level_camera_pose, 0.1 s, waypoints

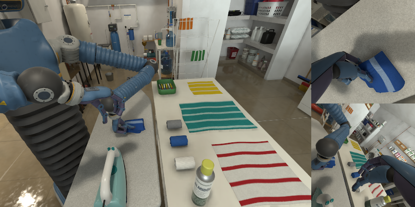R -176 333 430, 18 97 17, 69 -24 68, 37, tips 15 16 144, 23 67 142, 6 68 142, -10 68 138. L -162 613 657, 68 69 26, 66 -72 19, 1, tips 17 -29 144, 21 -51 141, 7 -38 65, -9 -36 58. Camera 1514, -2 55 83, 100 3 0
R456583357518597517569476568037t500500500i500500500m500500500r500500500 L459653414568569526566428519001t500500500i500500500m500500500r500500500

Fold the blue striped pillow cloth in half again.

R456583357518597517570476567037t500499500i500499500m500499500r500499500 L464645415552583520580445524000t499496499i499506497m500501501r499501501
